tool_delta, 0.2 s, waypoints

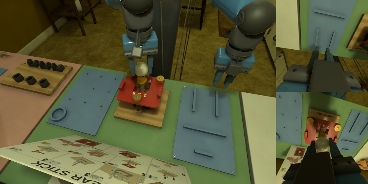R -9 354 384, 0 100 -1, 99 0 12, 45. L 267 411 365, 0 100 0, -96 0 29, 24. Base. Camera 558, -4 77 63, 100 6 0

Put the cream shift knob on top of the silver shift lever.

R500500504500500500491 L500500500500500500499 B500500500
